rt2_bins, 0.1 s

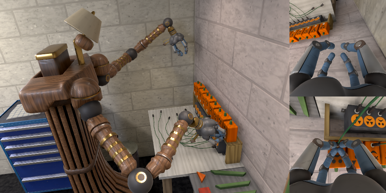R 807 -240 189, 78 12 -62, 33 76 56, 8, tips 0 -18 176, 19 1 177, 1 10 173, -10 -2 173. L 771 535 499, 42 -11 -90, -45 84 -31, 34, tips 0 27 179, 27 0 178, 0 -27 179, -27 0 179. Base. Camera 365 -1204 986, 2 90 -44, 99 -7 -10

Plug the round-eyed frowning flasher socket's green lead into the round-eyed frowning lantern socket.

0 132 128 127 128 128 128 255 128 129 128 125 128 126 128 126 127 130 128 127 128 128 128 128 128 128 210 128 128 128 128 128 128 128 128 128 128 128 128 128 128 128
